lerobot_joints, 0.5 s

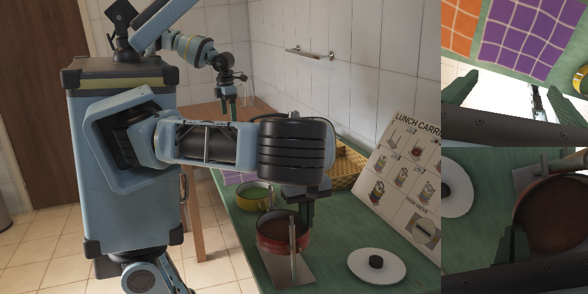R joints 108 58 -119 122 84 -71 -20, 353 -279 968, -1 -1 -100, -99 10 0, 3. L joints -24 125 23 119 -69 65 -139, 365 353 1090, 0 0 -100, 0 -100 0, 110. Torso joints 518. Base. Camera -15 -957 1482, 23 90 -36, 95 -28 -11
{"right_j1.pos": 107.6, "right_j2.pos": 58.4, "right_j3.pos": -118.5, "right_j4.pos": 122.4, "right_j5.pos": 84.0, "right_j6.pos": -71.3, "right_j7.pos": -20.4, "right_grip.pos": 3, "left_j1.pos": -24.4, "left_j2.pos": 125.4, "left_j3.pos": 23.1, "left_j4.pos": 118.9, "left_j5.pos": -68.6, "left_j6.pos": 65.2, "left_j7.pos": -139.1, "left_grip.pos": 100, "t1.pos": 518.3, "forward.pos": 0.0, "left.pos": 0.0, "turn_left.pos": 0.0}

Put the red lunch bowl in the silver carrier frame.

{"right_j1.pos": 101.0, "right_j2.pos": 55.7, "right_j3.pos": -121.5, "right_j4.pos": 118.6, "right_j5.pos": 77.6, "right_j6.pos": -64.9, "right_j7.pos": -18.8, "right_grip.pos": 0, "left_j1.pos": -24.1, "left_j2.pos": 125.3, "left_j3.pos": 23.1, "left_j4.pos": 119.0, "left_j5.pos": -68.7, "left_j6.pos": 65.3, "left_j7.pos": -139.0, "left_grip.pos": 100, "t1.pos": 517.9, "forward.pos": 0.0, "left.pos": 0.0, "turn_left.pos": 0.0}
